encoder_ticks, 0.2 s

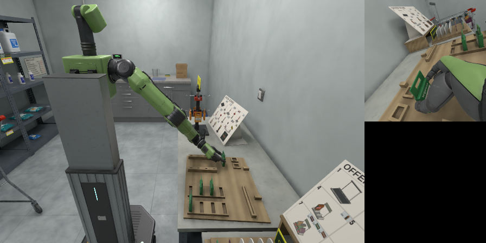R joints -30 48 64 -82 -156, 45 -709 909, 3 -85 -52, -100 -4 1, 32, tips 15 14 124, 15 80 126, 6 44 68, -10 40 59. Torso joints 875. Base. Camera -893 -468 1579, 91 1 -42, 2 -100 1
1711,2590,2781,1116,278,32,15,14,124,15,80,126,6,44,68,-10,40,59,875,0,0,2048

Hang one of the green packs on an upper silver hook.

1695,2598,2802,1101,288,18,16,33,121,17,62,123,6,44,65,-10,41,58,875,0,0,2048
